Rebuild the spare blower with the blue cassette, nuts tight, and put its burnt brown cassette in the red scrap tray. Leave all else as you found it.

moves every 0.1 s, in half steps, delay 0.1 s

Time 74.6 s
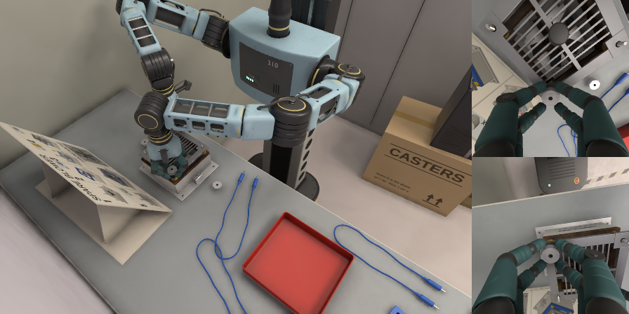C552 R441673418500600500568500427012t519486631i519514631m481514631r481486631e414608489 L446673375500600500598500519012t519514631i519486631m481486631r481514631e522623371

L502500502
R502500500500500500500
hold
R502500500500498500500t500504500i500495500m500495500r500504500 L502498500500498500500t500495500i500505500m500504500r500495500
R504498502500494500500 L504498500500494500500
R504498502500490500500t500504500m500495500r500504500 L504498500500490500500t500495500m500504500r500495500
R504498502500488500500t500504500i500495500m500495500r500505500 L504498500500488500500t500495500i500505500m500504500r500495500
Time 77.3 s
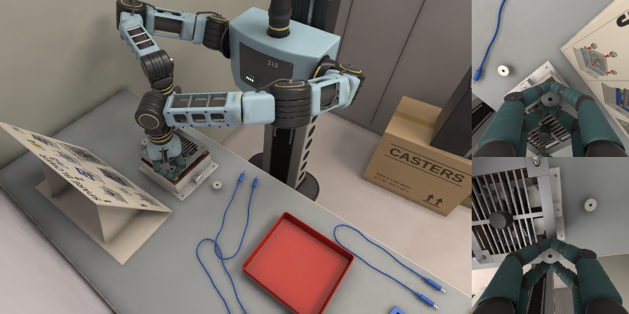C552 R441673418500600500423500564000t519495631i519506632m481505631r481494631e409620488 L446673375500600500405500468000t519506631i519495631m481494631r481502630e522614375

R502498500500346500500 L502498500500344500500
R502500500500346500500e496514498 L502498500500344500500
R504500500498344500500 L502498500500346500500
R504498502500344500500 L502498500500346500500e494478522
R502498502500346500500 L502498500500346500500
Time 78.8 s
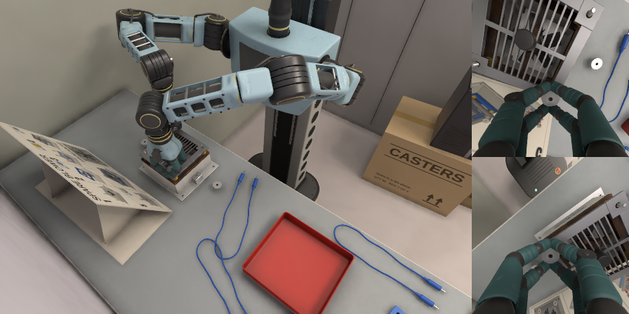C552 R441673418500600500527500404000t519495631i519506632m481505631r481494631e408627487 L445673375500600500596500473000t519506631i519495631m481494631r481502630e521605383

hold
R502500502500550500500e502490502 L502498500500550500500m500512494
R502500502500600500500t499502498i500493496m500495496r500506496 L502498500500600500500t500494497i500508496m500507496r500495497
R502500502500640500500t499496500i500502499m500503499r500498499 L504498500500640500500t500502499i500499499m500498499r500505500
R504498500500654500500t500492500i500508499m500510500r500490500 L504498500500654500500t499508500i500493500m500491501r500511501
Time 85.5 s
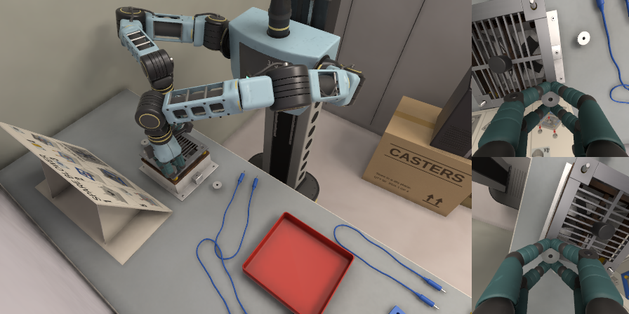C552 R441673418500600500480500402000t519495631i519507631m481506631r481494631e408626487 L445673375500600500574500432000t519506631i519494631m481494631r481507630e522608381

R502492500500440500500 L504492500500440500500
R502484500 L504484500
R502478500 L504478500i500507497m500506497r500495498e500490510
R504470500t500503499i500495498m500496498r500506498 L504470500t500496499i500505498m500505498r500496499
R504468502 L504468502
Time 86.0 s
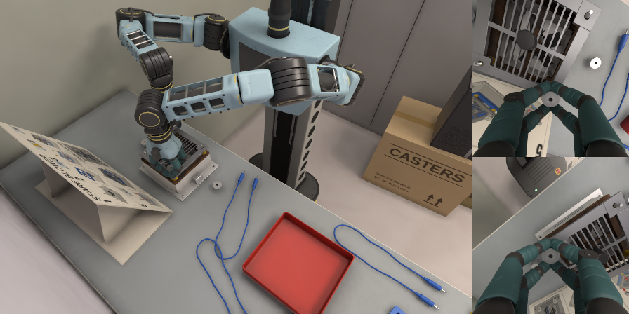C552 R441671418500600500528499404000t519495631i519507631m481506631r481494631e408626487 L445671375500600500596500473000t519506631i519494631m481494631r481507631e521605383

R504476502 L504476502i500506498r500496498
hold
L502494500r500495498
hold
R502498500
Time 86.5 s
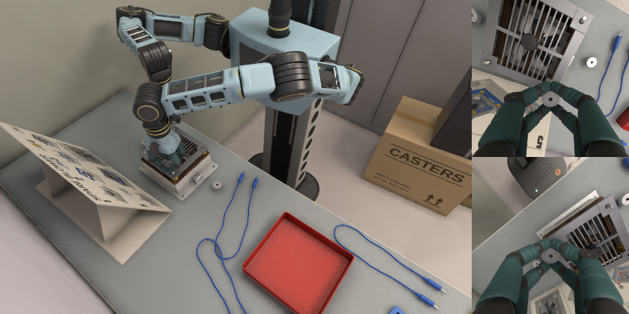C552 R441667418500600500527499404000t519494631i519507631m481507631r481494631e408625486 L446667375500600500596500473000t519506631i519494632m481494631r481507631e522604384

Li500507497
R500496502500518500500 L508498498500524500500
R494496508500548500500 L516496494500566500500
R484494516500576500500e500492522 L526494490500606500500
R474494524500592500500i500494498m500495498r500506497e498494536 L538494484500630500500t500495498m500506498
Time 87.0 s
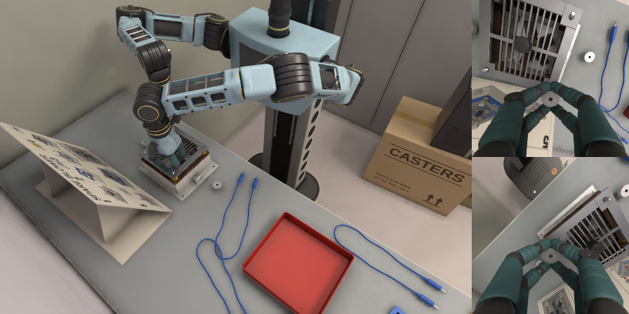C552 R440667419500600500513499401000t519494631i519507631m481507631r481494631e408625487 L446667375500600500589500455000t519506632i519494632m481494631r481507631e522604383

R466494532500600500500m500494498r500507497e498496544 L546496479500640500500i500508496m500507497r500494497
R462496536502602500500t500504498i500493497m500493497r500508496e497504548 L554496477500642500500t500494497i500509496m500508496r500493497
R458498540502602500500i500492497e499504550 L556498473500644500500
R456502540502602500500 L560500473500644498500
R458508538500600500500 L558508473500644498500
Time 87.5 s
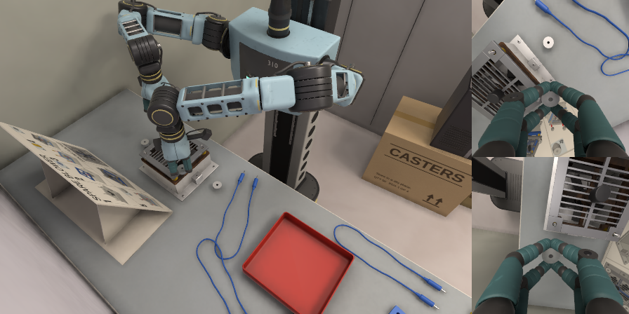C552 R432666426501600500446500416000t519495631i519507631m481507631r481495631e408624496 L456666370499600500512500401000t519506631i519494631m481495631r481507631e531604375

R462520536500600502500 L554518475500642498500
R468532532502602502500 L546530479500642500500
R474542526502602500500 L538542482500642500500
R480550518500602500500 L530550486500644500500e524536470
R486556514500602500500 L524556490500644500500
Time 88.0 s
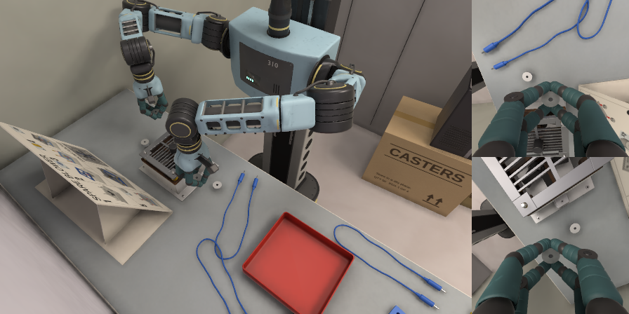C552 R425672432500600500404500472000t519494631i519507631m481507631r481495631e408628505 L465672365500600500423500437000t519506631i519494631m481495631r481507631e541609365

R490558512500602500500e502510516 L518558494498644500500
R494558510500602502500e500512514 L514560496498642500500
R496558506500598502500e500510506 L512560496498638500500
R498560504500590500500 L510562498500628500500
R500558504500570500500 L508560498500602500500
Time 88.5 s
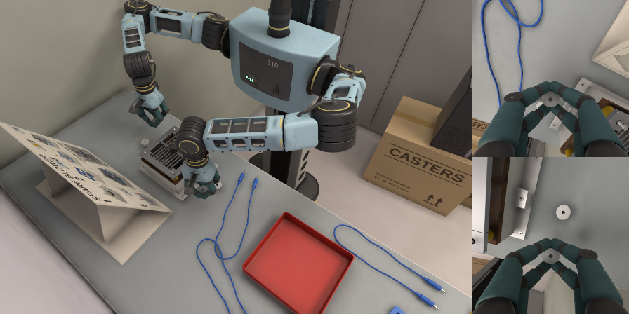C552 R422684434500600500409500541000t519494631i519507631m481507631r481495631e408631509 L468684364500600500405500531000t519506631i519494631m481495631r481507631e544616361

R500558504500544500500 L506560500500562500500
R502550502 L504552500
R502544502 L502544502
R502530500 L502532502t499496498i500507497m500505498r500495498
R502520502t500503499i500495498m500495498r500505498 L502520500
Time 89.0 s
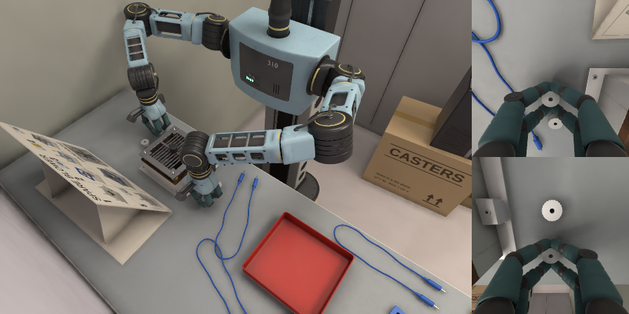C552 R422695434500600500422500563000t519494631i519507631m481507631r481495631e408634509 L468695364500600500422500562000t519506631i519494631m481495631r481507631e543623359

L504510500
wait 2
Rr500506497
Rt500504498i500494497m500494498r500507497
Ri500493497m500493497r500508497 Lt500495498i500508497m500507497r500494498
Lt500496499i500505498m500505498r500496499
Rt500497500i500501499m500501499r500499499 Lt500499499i500501499m500501499r500499499
R502496500t500482501i500516500m500516500r500483500 L502498500t500506500i500493500m500493500r500507500
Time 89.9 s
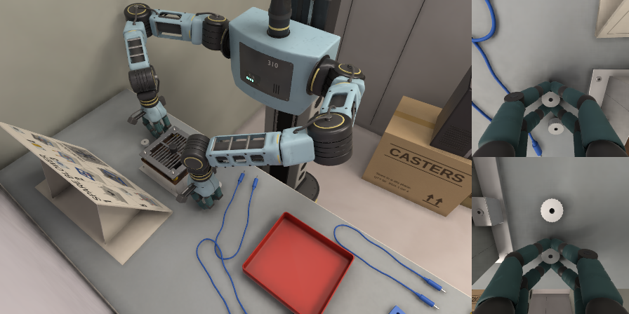C552 R422697434500600500422500563000t519494631i519507631m481507631r481495631e408635509 L468697364500600500422500562000t519506631i519494631m481494631r481507631e543624358

R502486500t500473500i500526500m500526500r500473500 L502494500t500518500i500482500m500481500r500518500
R502472500t500476500i500527500m500525500r500473500 L502486502t500529500i500471500m500471500r500530500
R504448500i500517500 L502476502t500526500i500474500m500474500
R504422498 L502466502t500516500r500516500
R510392490m500503500r500497500 L502454502i500492499
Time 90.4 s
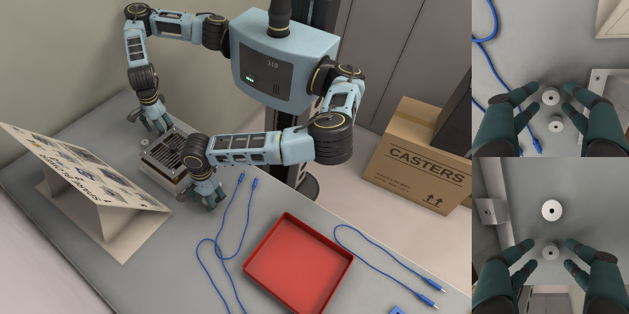C552 R422693434500600500422500563048t519468631i519532631m481531631r481469631e408634510 L468695364500600500422500562044t519531631i519471632m481471632r481530631e543624358

R516372480e502452466 L504444502t500501500
R534372458 L510438504r500501500
R551384433 L518438506e516470504
R569418407 L530448512e526470502
R583452389 L542460516
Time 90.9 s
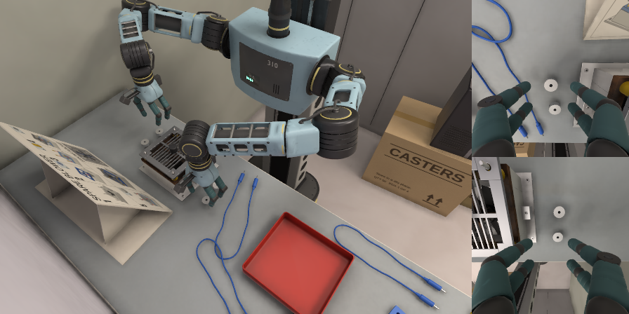C552 R426670429500600500422500563051t519466631i519534631m481534631r481466631e408625502 L469684364500600499422500562057t519537631i519463631m481463631r481537631e545619359

R587480383 L550476519
R585494387 L552488521
R575498403 L546496521
R559500423 L538498518
R537500454 L524500512
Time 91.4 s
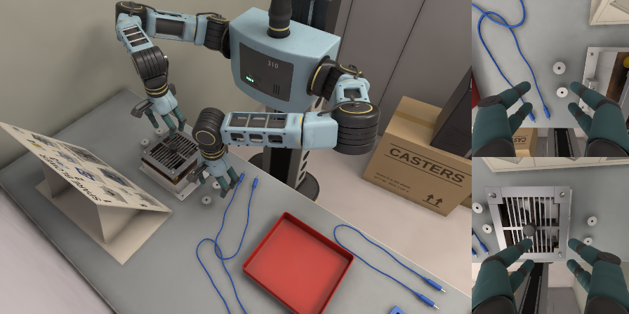C552 R442664407500600501422499563051t519466631i519534631m481534631r481466631e412617476 L478679368499600499422500562057t519537631i519463631m481463631r481537631e554615358

R520502478
hold
hold
hold
L502498502
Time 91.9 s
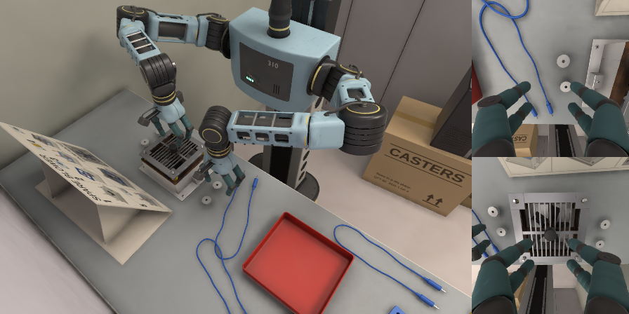C552 R446664401500600500422500563051t519466631i519534631m481534631r481466631e415617470 L481680369500600500422500562057t519537631i519463631m481463631r481537631e556615358

hold
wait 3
R500514502t500505500i500495500m500495500r500505500 L500498502
R500530502
R500544502t500505500i500495500r500505500e496512498
R500548502t500505500i500495500m500495500r500506500
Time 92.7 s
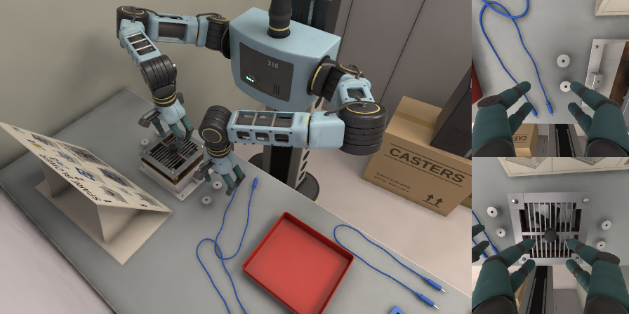C552 R446666400500600500422500563046t519469631i519531631m481532631r481468631e415618470 L481679369500600500422500562057t519537631i519463631m481463631r481537631e556615358

R500540500t500505500i500495500m500495500r500506500
R502530502t500505500i500495500m500495500r500506500
Rt500505500i500495500m500495500r500506500
R500508502t500505500i500494500m500495500r500506500
R500502502t500505500i500495500m500495500r500506500
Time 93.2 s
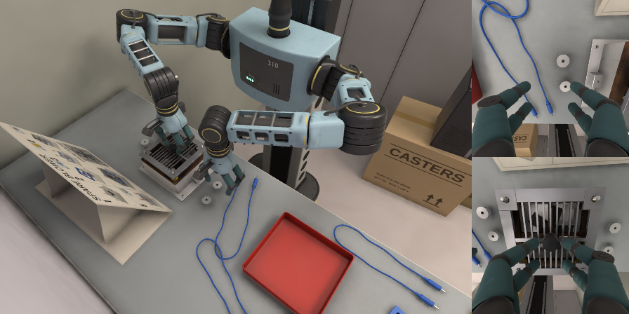C552 R446674400500600500422500563032t519476631i519525631m481525631r481476632e414620470 L481679369500600500422500562057t519537631i519463631m481463631r481537631e556615358

Rt500505500i500495500m500495500r500506500
Rt500505500i500495500m500495500r500506500
Rt500503500i500495500m500495500r500506500
Rt500499500i500499500m500495500r500506500
Rm500495500r500506499
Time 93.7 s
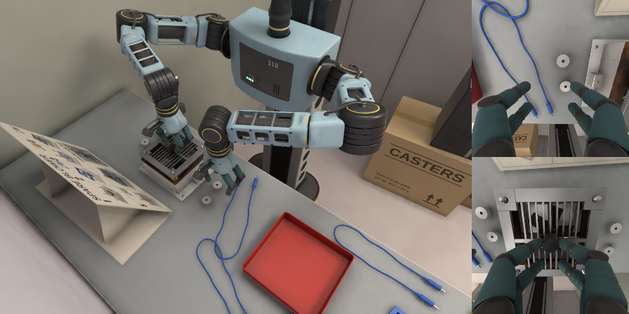C552 R446674400500600500422500563021t519482631i519519632m481518631r481484632e414620470 L481679369500600500422500562057t519537631i519463631m481463631r481537631e556615358

Rm500495500r500506499
Rm500495500r500506499
Rm500495500r500505500
Rm500495500r500504500
Rm500495500r500504500
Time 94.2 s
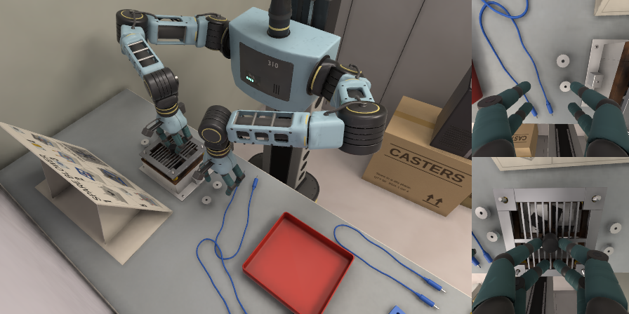C552 R446674400500600500422500563022t519481631i519519632m481512631r481492631e414620470 L481679369500600500422500562057t519537631i519463631m481463631r481537631e556615358

Rm500495500
Rm500495500r500502500
Rt500508497i500487495m500490495r500510495
Rt500516493i500476489m500479487r500521487
Rt500522490i500467483m500471480r500530479
Ri500469484
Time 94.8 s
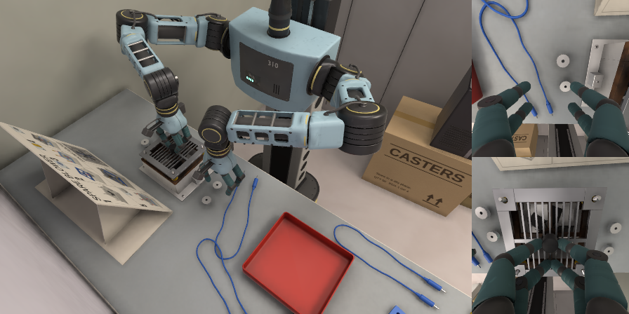C552 R446674400500600500422500563018t519483630i519517631m481506631r481495631e414620470 L481679369500600500422500562057t519537631i519463631m481463631r481537631e556615358

Rt500519492m500473482r500528481
hold
R502494502
R502488502
R502476502
R502460502
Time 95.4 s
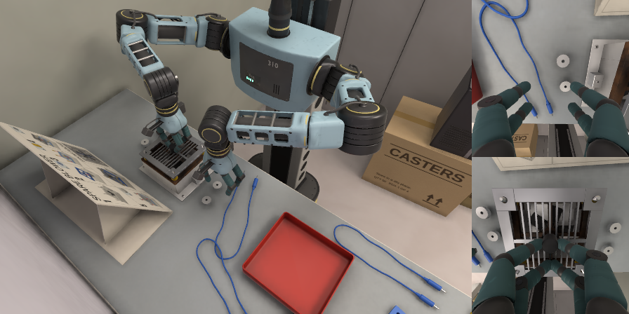C552 R446673400500600500422500563017t519483630i519516631m481506630r481496630e414620470 L481679369500600500422500562057t519537631i519463631m481463631r481537631e556615358

R494454506
R478456516
R454468531
R428478545
R407486559
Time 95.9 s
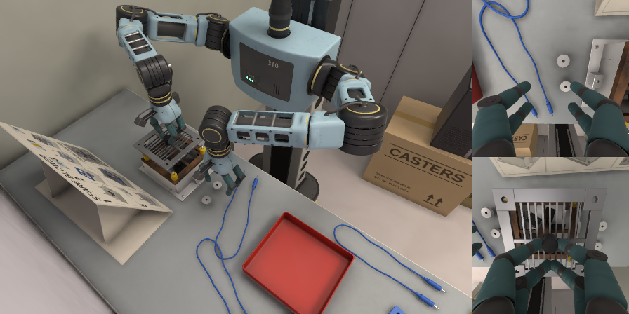C552 R442666403500600500422500563017t519483630i519516631m481506630r481496630e413618473 L481679369500600500422500562057t519537631i519463631m481463631r481537631e556615358

R387492569
R375496577e479520594
R369498581e485520594
R367498583
R367498583
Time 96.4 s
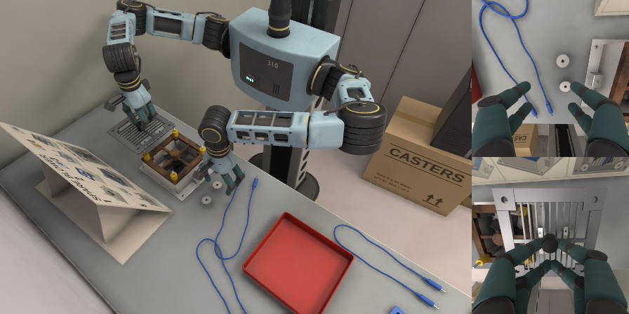C552 R418665417501600499422501563017t519483630i519516631m481506630r481496630e409622491 L481679369500600500422500562057t519537631i519463631m481463631r481537631e556615358

R369506583
R371520581
R381544575
R397576565
R423602549
